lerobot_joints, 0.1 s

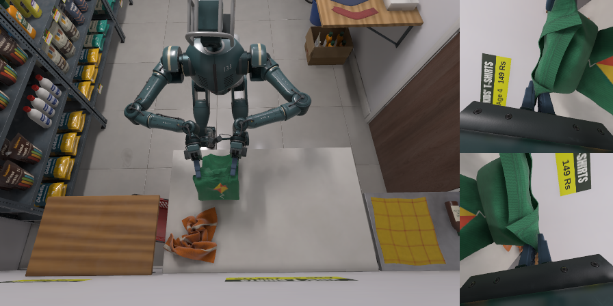R joints 84 32 -79 104 15 -65 -16, 635 -68 202, 97 16 -20, 20 3 98, 7. L joints 93 35 -89 106 18 -63 -8, 630 77 207, 96 -17 -20, -20 3 -98, 8. Torso joints 267. Base. Camera 962 78 1182, -40 -1 -92, 1 100 -2
{"right_j1.pos": 84.3, "right_j2.pos": 32.1, "right_j3.pos": -79.0, "right_j4.pos": 104.4, "right_j5.pos": 14.7, "right_j6.pos": -64.9, "right_j7.pos": -15.7, "right_grip.pos": 7, "left_j1.pos": 93.4, "left_j2.pos": 34.8, "left_j3.pos": -89.1, "left_j4.pos": 106.2, "left_j5.pos": 17.7, "left_j6.pos": -62.8, "left_j7.pos": -8.3, "left_grip.pos": 7, "t1.pos": 266.8, "forward.pos": 0.0, "left.pos": 0.0, "turn_left.pos": 0.0}

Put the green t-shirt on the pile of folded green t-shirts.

{"right_j1.pos": 83.1, "right_j2.pos": 32.8, "right_j3.pos": -79.4, "right_j4.pos": 107.0, "right_j5.pos": 14.0, "right_j6.pos": -66.6, "right_j7.pos": -15.0, "right_grip.pos": 5, "left_j1.pos": 92.4, "left_j2.pos": 35.6, "left_j3.pos": -89.5, "left_j4.pos": 108.8, "left_j5.pos": 17.1, "left_j6.pos": -64.5, "left_j7.pos": -7.8, "left_grip.pos": 6, "t1.pos": 266.8, "forward.pos": 0.0, "left.pos": 0.1, "turn_left.pos": 0.0}
